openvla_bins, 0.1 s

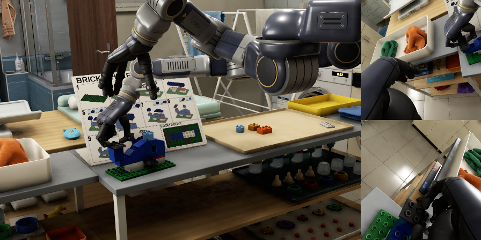R -189 77 1309, 3 97 26, -79 18 -59, 16, tips 18 26 106, 18 68 108, 6 45 63, -10 43 56, -22 42 50. L -108 -63 1038, 3 97 25, 82 12 -57, 96, tips 15 12 123, 21 -106 124, 4 -106 125, -13 -107 122, -28 -104 102. Base. Camera 487, -3 -97 -25

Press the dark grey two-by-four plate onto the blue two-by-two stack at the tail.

128 130 129 128 128 128 2 128 128 128 128 128 128 128 128 128 128 128 128 128 128 128 128 128 128 128 128 128 255 128 128 128 128 128 128 128 128 128 128 128 128 128 128 128 128 128 128
